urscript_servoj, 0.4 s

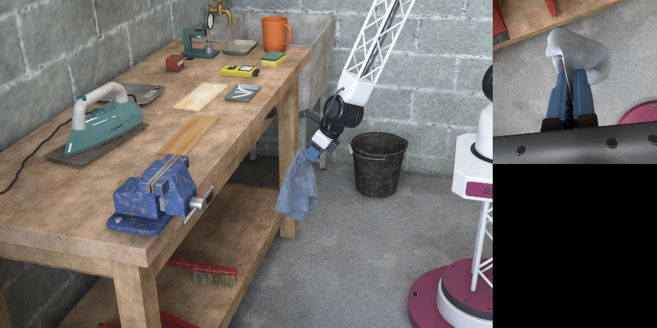R joints -29 -2 50 109 -107 16 -39, 609 268 738, 52 -1 -85, -13 -99 -7, 4. Camera 204 2021 1619, 30 -84 -45, -95 -32 -4
servoj([-0.5021, -0.0429, 0.8722, 1.9044, -1.8600, 0.2717, -0.6822])
rq_move(244)

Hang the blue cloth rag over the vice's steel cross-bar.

servoj([-0.6147, 0.1368, 0.4356, 2.0709, -1.4748, 0.2589, -0.9732])
rq_move(255)
